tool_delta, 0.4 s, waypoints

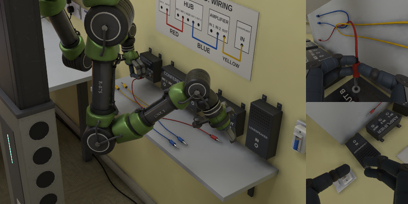R 256 812 1257, 46 66 59, -28 -53 80, 23, tips 0 -21 129, 12 19 131, -12 19 131. L -48 997 1922, 41 71 -58, -34 70 62, 3, tips 0 9 124, 12 -10 129, -12 -12 130. Base. Camera 1070, 1 50 86, 100 -1 0

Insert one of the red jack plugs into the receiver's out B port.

R500500500500500500501t500500500i500500500m500500500 L487501499499499500497t500482486i500518488m500519487 B500500500
